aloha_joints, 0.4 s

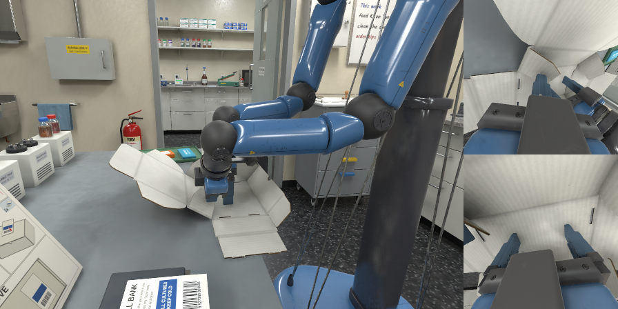R joints -29 13 75 0 -88 27, 460 -6 795, 0 0 -100, 4 -100 0, 93. L joints 1 12 77 34 -88 1, 509 95 833, 2 -56 -83, 3 -83 56, 0. Torso joints 744. Base. Camera 562 739 1152, -15 -94 -30, -99 15 2
[0.011, 0.202, 1.350, 0.594, -1.542, 0.015, 0.00, -0.504, 0.232, 1.311, 0.000, -1.543, 0.463, 0.99, 0.744, 0.000, 0.000, 0.000]

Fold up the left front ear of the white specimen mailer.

[0.215, 0.089, 1.539, 0.592, -1.707, -0.103, 0.00, -0.500, 0.234, 1.276, 0.005, -1.512, 0.460, 1.00, 0.743, 0.000, 0.000, 0.000]
